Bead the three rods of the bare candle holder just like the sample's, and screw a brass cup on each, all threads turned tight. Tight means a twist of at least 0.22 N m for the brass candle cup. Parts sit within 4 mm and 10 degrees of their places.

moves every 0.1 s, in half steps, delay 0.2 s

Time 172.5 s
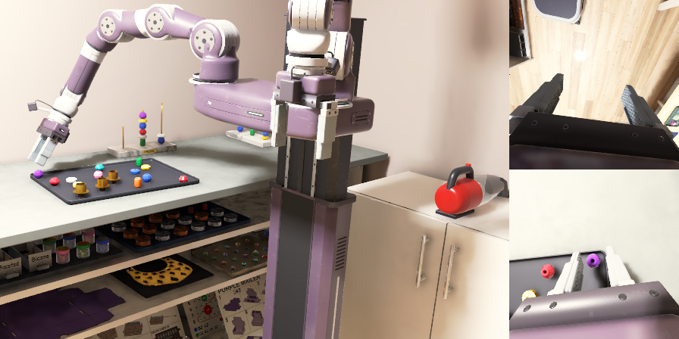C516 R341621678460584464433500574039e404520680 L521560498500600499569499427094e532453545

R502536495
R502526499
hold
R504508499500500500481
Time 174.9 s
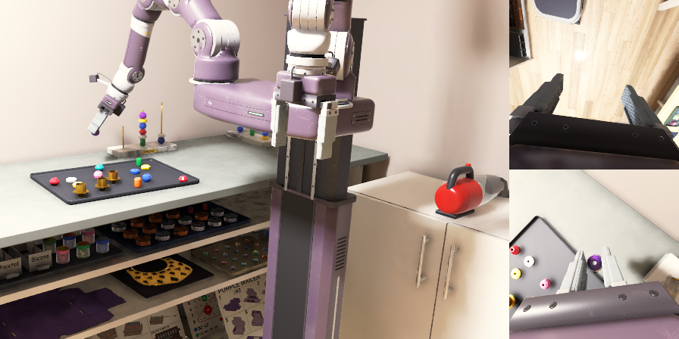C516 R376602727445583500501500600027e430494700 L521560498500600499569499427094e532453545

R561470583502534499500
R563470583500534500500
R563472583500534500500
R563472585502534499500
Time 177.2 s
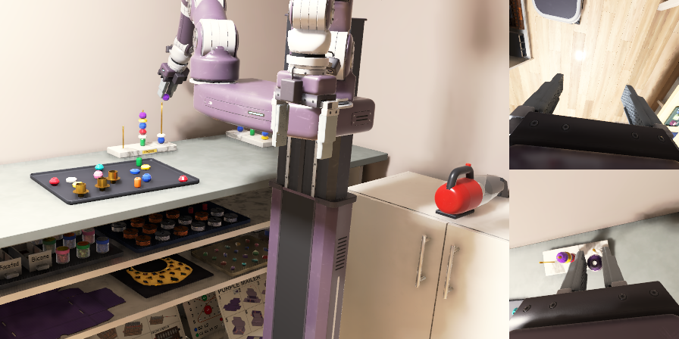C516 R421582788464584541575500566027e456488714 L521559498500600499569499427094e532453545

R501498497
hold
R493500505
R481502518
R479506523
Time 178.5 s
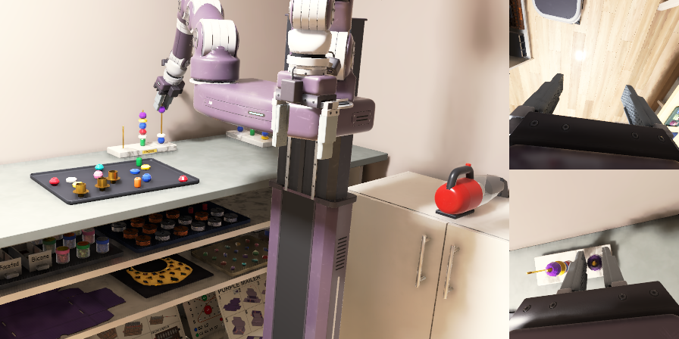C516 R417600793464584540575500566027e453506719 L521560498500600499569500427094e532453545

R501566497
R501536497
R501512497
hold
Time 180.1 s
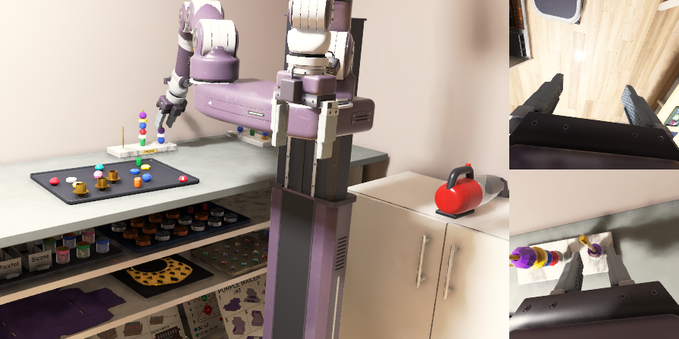C516 R422608786463584541574499567039e455507718 L521559498500600499569499427094e532453545

R484514405497490499500e488482464 Le500498500
R475524404497492499500e484498455 Le499496498
R471526404500492500492
R473526405500492500500
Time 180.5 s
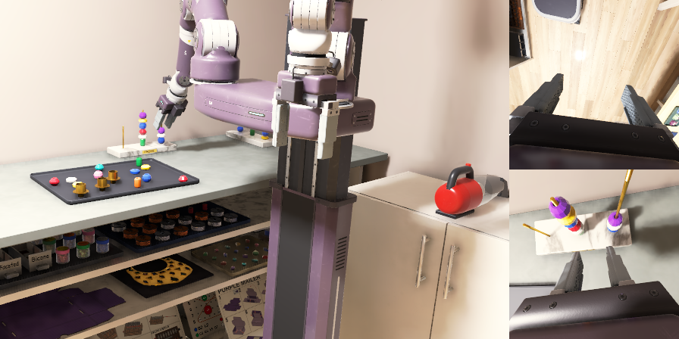C516 R420609766461584538570500572039e454502709 L521559498500600499569499427094e532452545

R473528405498492501500
R474528407498492501500
R476526411500492500500
R474526411500492500500
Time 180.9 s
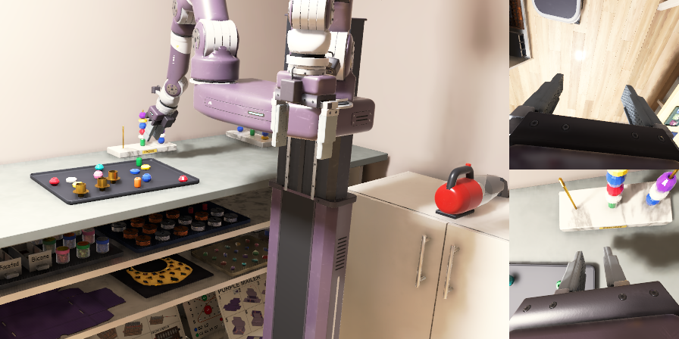C516 R414615746459584536565500576031e451505697 L521560498500600499569499427094e532452544

R478522423498492501500
R483516440498494501500
R490512463
R497504486
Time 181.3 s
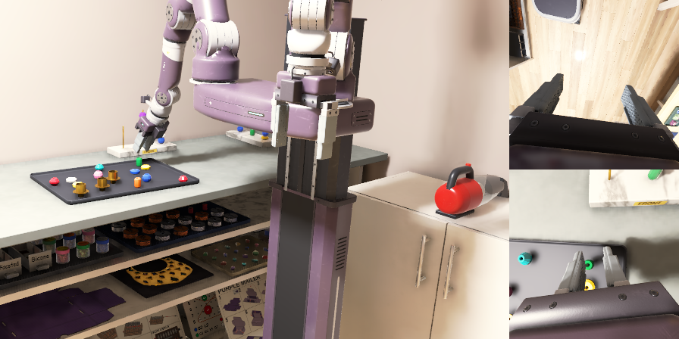C516 R409620729457584534561500579031e448508687 L521560498500600499569499427094e532452544

R500500496
hold
hold
hold
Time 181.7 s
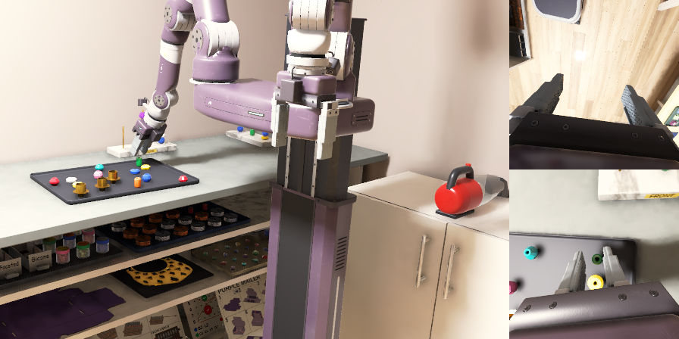C516 R408621727457584533561500579031e448509686 L521560498500600499569500427094e532452544

hold
hold
R501500502
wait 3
R499514503
R498532505
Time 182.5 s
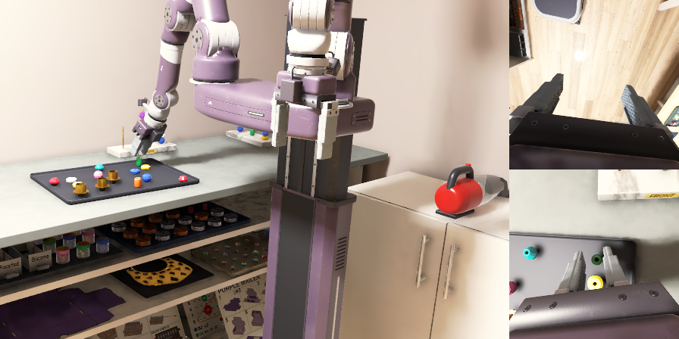C516 R408621727457584533561500579031e448509686 L521560498500600499569500427094e532452544

R498538505
R501534502
R502518499
R501504497
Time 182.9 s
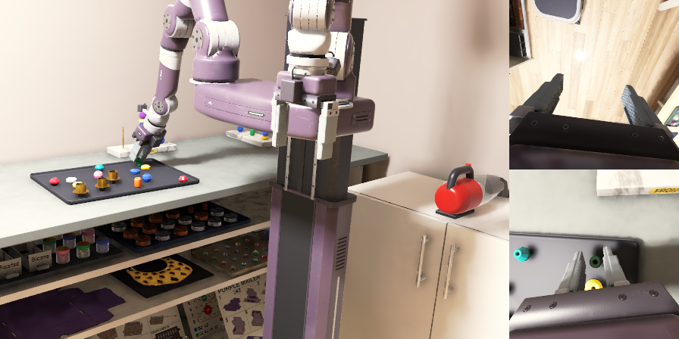C516 R407628728457584533561500579031e447516688 L521560498500600499569500427094e532452544

hold
R502498499500500500480
hold
hold
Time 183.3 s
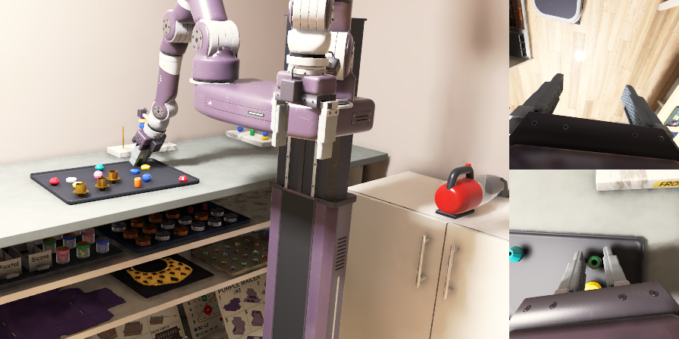C516 R407630728457584533561500579031e447517688 L521560498500600499569500427094e532452544

hold
R501494497
R501474497
R501452504
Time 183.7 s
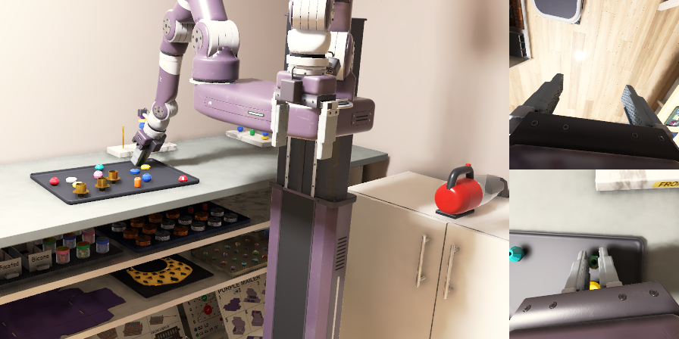C516 R408629728457584533561500579019e447517688 L521560498500600499569500427094e532452544

R506434526500504500500
R509426550500506500500
R513434570499506498500
R517442586499508498500
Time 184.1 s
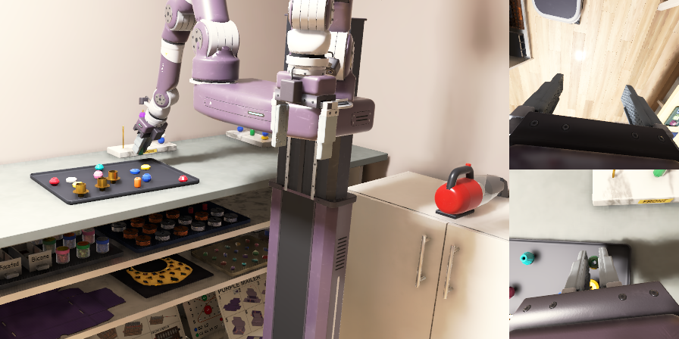C516 R409616733457584535563500578019e449505689 L521560498500600499569500427094e532452544

R521446591500508500500
R520446589500508500500
R518444590502508499500
R518444590502508499500
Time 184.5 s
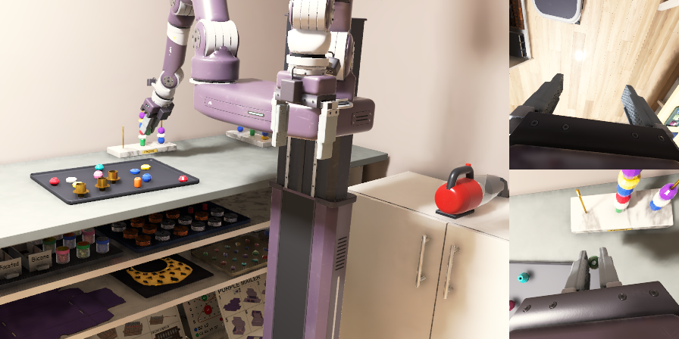C516 R413604753460584536567501574019e450496700 L521559498500600499569500427094e532452544

R518444590502508499500
R519444591503508501500
R516444590503508501500
R515444587503508501500
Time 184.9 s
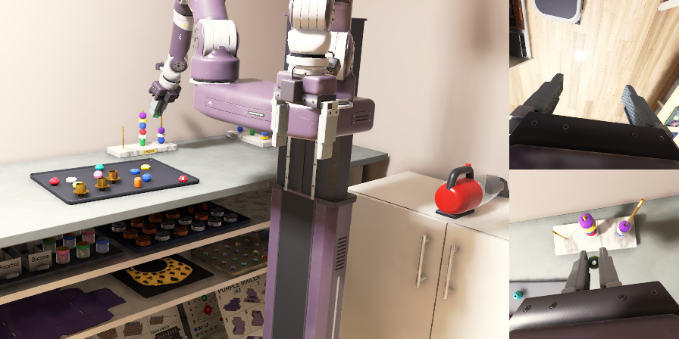C516 R417593772462584538571500570019e453489711 L521560498500600499569500427094e532452544

R513452572503506501500
R512464551502504499500
R505476528502504499500
hold
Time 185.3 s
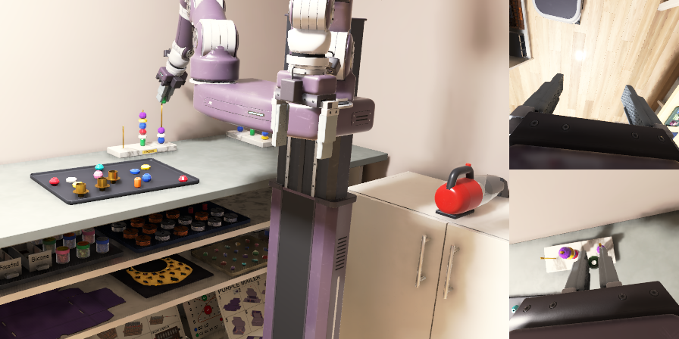C516 R420584788464584540574500567019e455489715 L521559498500600499569500427094e532452544

hold
hold
hold
hold
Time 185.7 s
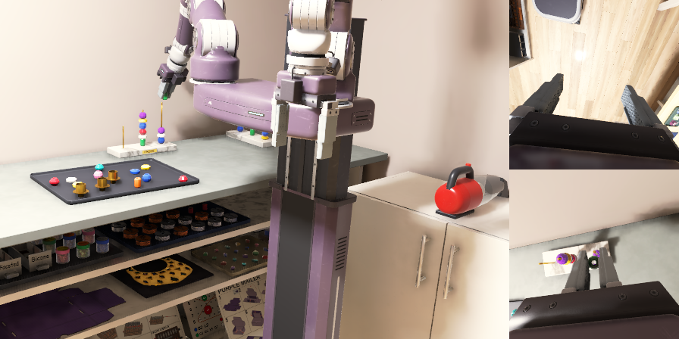C516 R420583789464584541575500566019e455489715 L521559498500600499569499427094e532452544

R500496496
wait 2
R501498497
hold
R500498500
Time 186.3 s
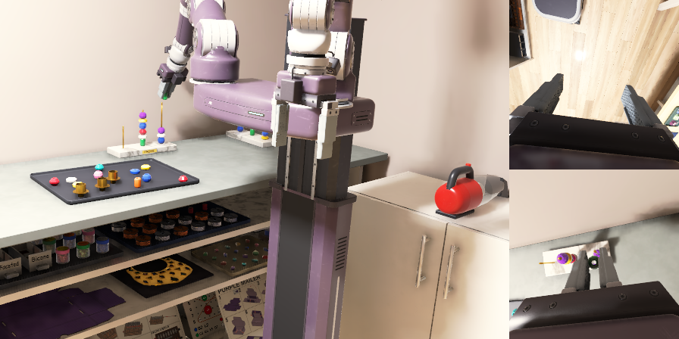C516 R420583789464584541575500566019e455489715 L521559498500600499569499427094e532452544

R491500510
R482504520
R483510517
R490514508
R496516501
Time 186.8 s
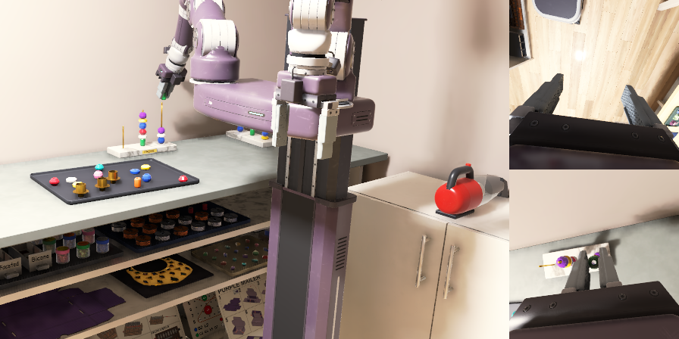C516 R418584792464584540575500566019e454493716 L521560498500600499569500427094e532452544

R499520498
R503542497
R500564500
R500574500
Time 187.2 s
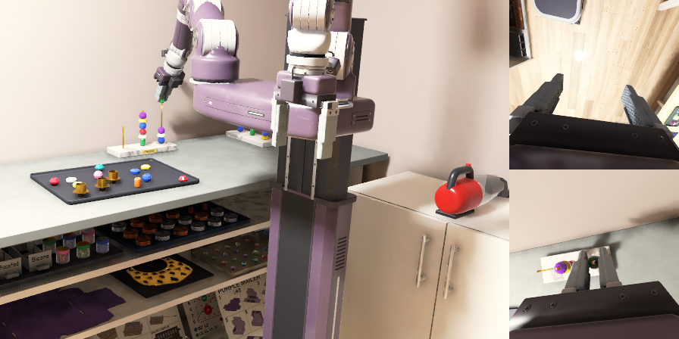C516 R417589792464584541575500566019e453498718 L521560498500600499569500427094e532452544

R499578498
R501562497
R501540497
R501520497
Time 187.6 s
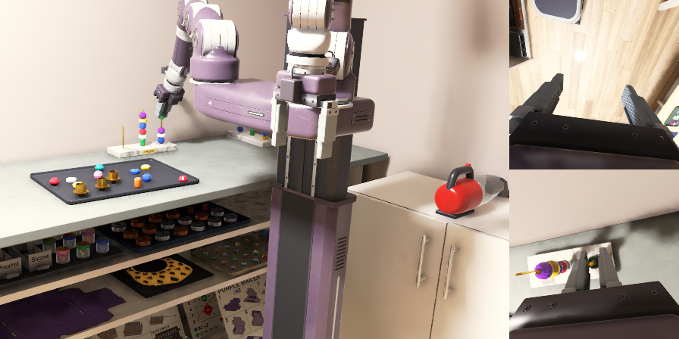C516 R417605792464584540575500566019e452511721 L521559498500600499569499427094e532452544

hold
hold
hold
R501498497500500500520
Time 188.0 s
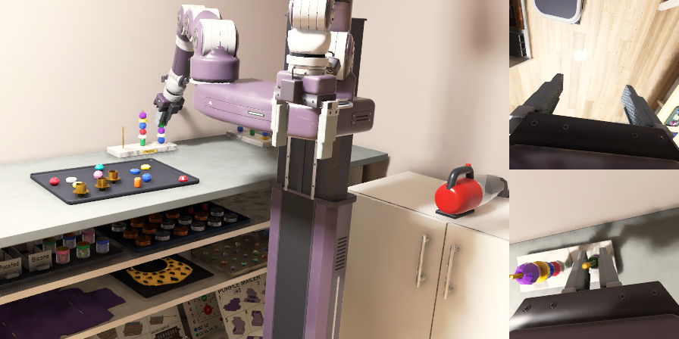C516 R417609793464584541575500566019e452513721 L521559498500600499569499427094e532452544

hold
hold
hold
R507488491
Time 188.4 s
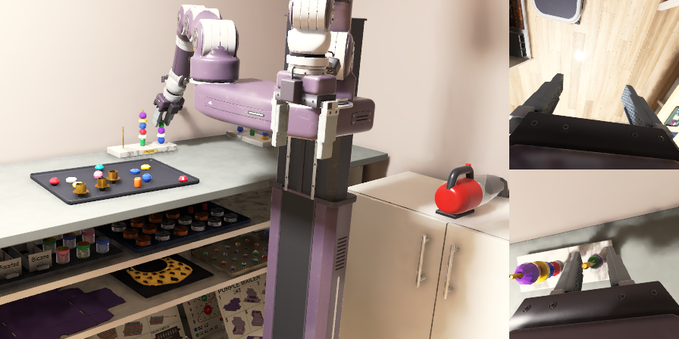C516 R417609793464584541575500566039e452513721 L521559498500600499569499427094e532452544

R518472476500498500500
R532458455
R542450436497494499500
R543464419497492497500
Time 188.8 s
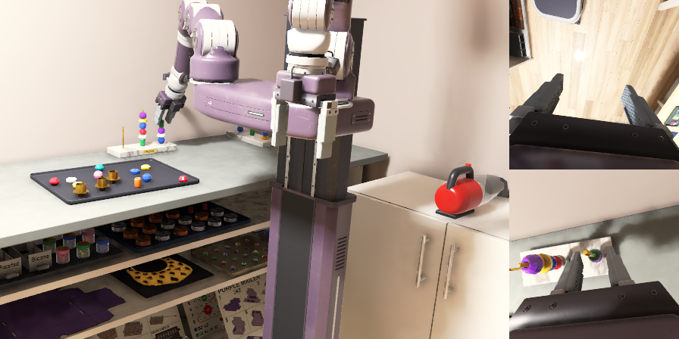C516 R421604788464584541575500567039e454505719 L521559498500600499569499427094e532452544

R535492402497492497500
R527514395497492497500
R525522394497492497500
R525522394495492498500e513490467
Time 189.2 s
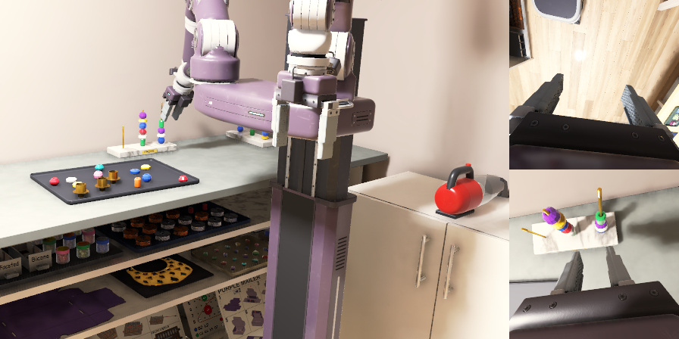C516 R429601769463585538571499571039e459494711 L521560498500600499569499427094e532452544

R525522394496492500500
R524524396497492499500
R522524397497492497500
R523524394495492498500
